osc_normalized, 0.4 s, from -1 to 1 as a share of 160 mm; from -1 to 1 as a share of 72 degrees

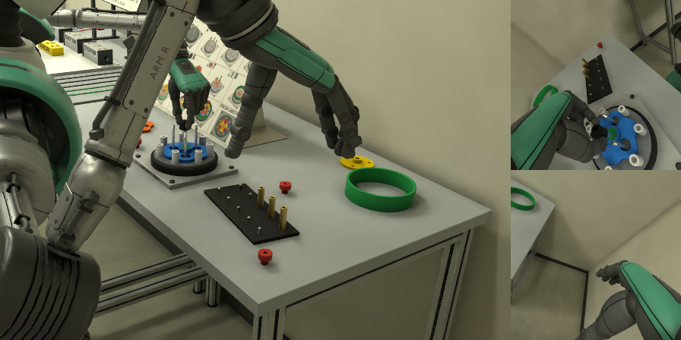R 342 -415 1213, 0 0 -100, 100 0 0, 96, tips 15 -12 123, 21 106 124, 4 106 125, -13 107 122, -28 104 102. L 409 326 962, 0 -1 -100, -36 93 -1, 9, tips 16 -30 124, 15 -65 125, 7 -44 65, -10 -42 58, -21 -41 53. Base. Camera 88 -1000 1469, 32 85 -41, 94 -32 7

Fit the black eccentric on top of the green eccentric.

[0.000, 0.000, 0.000, 0.000, 0.000, 0.000, -1.00, 0.000, 0.000, 0.000, 0.000, 0.000, 0.000, 0.000, 0.000, 0.000, 0.000, 0.000, 0.000, 0.000, 0.000, 0.000, 0.001, 0.000, -0.022, 0.000, 0.000, 0.000, 1.00, 0.000, 0.000, 0.000, 0.000, 0.000, 0.000, 0.000, 0.000, 0.000, 0.000, 0.000, 0.000, 0.000, 0.000, 0.000, 0.000, 0.000, 0.000]
